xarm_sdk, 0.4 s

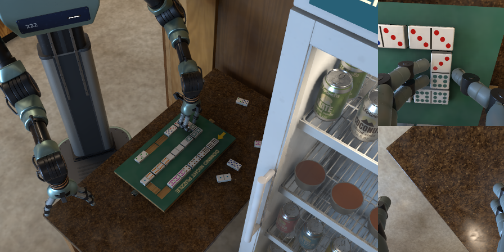R 580 -107 110, 0 0 -100, 0 100 0, 126, tips 0 -75 146, 12 74 147, -12 74 147. L 321 403 33, 1 -2 -100, -50 87 -2, 28, tips 0 23 145, 12 -23 147, -12 -23 147. Base. Camera 1368 40 1398, -59 20 -78, 32 95 0
right.set_servo_cartesian([579.6, -107.3, 110.4, -179.9, -0.1, 180.0])
right.set_gripper_position(850)
right.move_thumb(0.0, -74.9, 145.6)
right.move_index(11.5, 73.7, 146.7)
right.move_middle(-11.5, 73.7, 146.7)
left.set_servo_cartesian([320.6, 402.9, 33.2, -178.8, -0.3, -149.9])
left.set_gripper_position(190)
left.move_thumb(0.0, 22.6, 145.4)
left.move_index(11.5, -22.7, 146.6)
left.move_middle(-11.5, -22.6, 146.9)
base.move(0.0, 0.0, 0.0)

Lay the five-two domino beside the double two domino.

right.set_servo_cartesian([579.5, -107.0, 110.3, -180.0, -0.1, 180.0])
right.move_index(11.5, 73.6, 146.8)
right.move_middle(-11.5, 73.6, 146.8)
left.set_servo_cartesian([320.1, 403.2, 35.0, -178.8, -0.3, -149.9])
left.set_gripper_position(251)
left.move_thumb(0.0, 28.4, 145.4)
left.move_index(11.5, -26.6, 146.6)
left.move_middle(-11.5, -26.5, 147.0)
base.move(0.0, -0.1, 0.0)
